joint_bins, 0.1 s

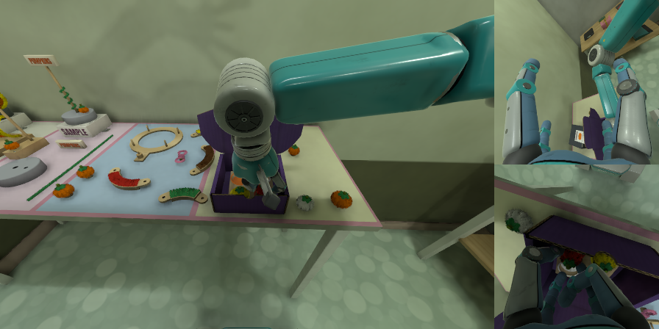R joints 65 15 -81 89 51 -89 30, 413 -25 823, 24 -13 -96, 51 86 1, 27, tips 0 -33 123, -17 0 79, 0 8 124, -32 0 123. L joints 69 44 -30 134 -105 61 -60, 342 -8 1260, 26 -89 -38, -96 -28 1, 126, tips 0 73 123, 73 0 123, 0 -73 123, -73 0 123. Torso joints 493. Base. Head 0 40. Camera 161 0 1096, 76 0 -64, 0 -100 0

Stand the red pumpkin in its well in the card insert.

127 127 127 126 127 129 127 25 128 128 128 128 128 128 128 128 128 128 128 128 128 128 128 128 128 128 128 255 128 128 128 128 128 128 128 128 128 128 128 128 128 128 128 128 128 128
